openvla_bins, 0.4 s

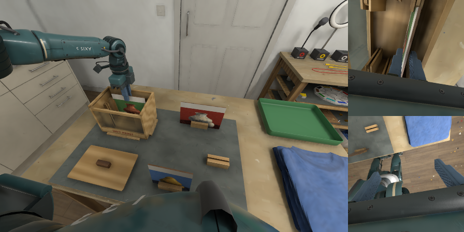R 352 -65 78, 0 71 70, 98 15 -15, 110. L -206 -86 622, 0 71 70, 22 -68 70, 15. Base. Head 13 45. Camera 522, 0 -71 -70

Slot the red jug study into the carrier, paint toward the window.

128 128 128 128 128 128 255 144 99 96 128 128 128 35 128 128 128 128 128
